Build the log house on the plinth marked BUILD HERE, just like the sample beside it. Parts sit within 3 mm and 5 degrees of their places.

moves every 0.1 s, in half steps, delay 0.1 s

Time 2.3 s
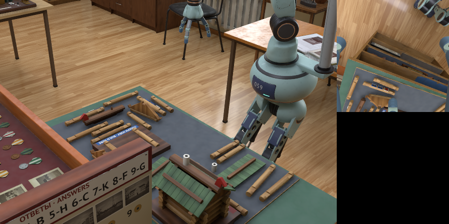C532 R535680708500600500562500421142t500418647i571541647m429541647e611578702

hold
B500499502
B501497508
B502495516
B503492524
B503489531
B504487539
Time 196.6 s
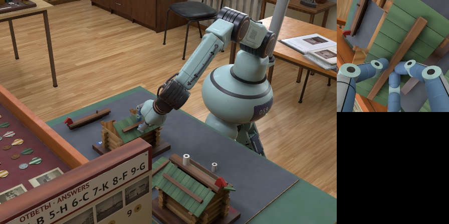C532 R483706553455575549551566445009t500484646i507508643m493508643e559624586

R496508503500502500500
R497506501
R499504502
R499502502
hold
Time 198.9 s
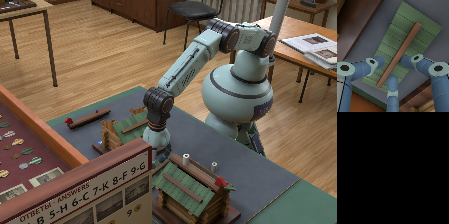C532 R497730526497600503579504439030t500477647i520511646m480512646e550636585

R502508496496500498500
hold
hold
R500508500
R501516498
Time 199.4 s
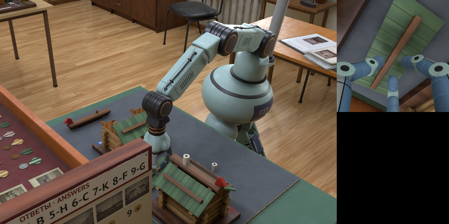C532 R497732525499600501580501440030t500477647i520511646m480512646e550637585

R501518498
R500518500498500499500
R500514500
R500510500
R500506500
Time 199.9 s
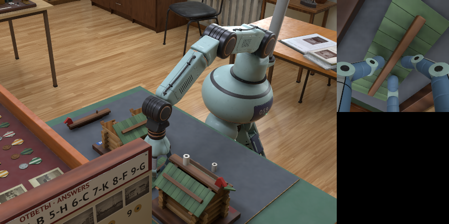C532 R497736525500600500580500440030t500477647i520511646m480512646e549639585

hold
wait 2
Rt500505500i496498500m504498500
hold
Rt500505500i496498500m504498500
Rt500505500i496498500m504497500
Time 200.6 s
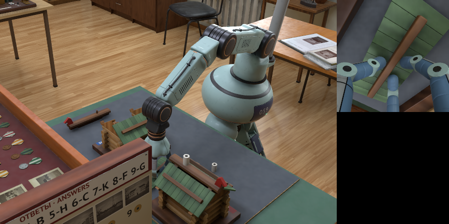C532 R497737525500600500580500440023t500481647i517510646m483510646e549639585

Ri496498500m504497500
Rt500502499i498498499m502498499
Rt500505497i494496496m506496496
Rt500509495i491493494m510494494
R500486500
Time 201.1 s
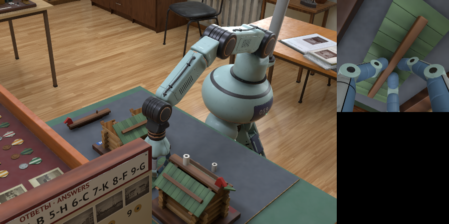C532 R497737525500600500580500440014t500484646i512508645m488508645e549639585

R499462502t500510496m506494497
R493428508498500499500i494494497m505494497
R490396515497502496500
R484378525496502495500
R478376531492502493500
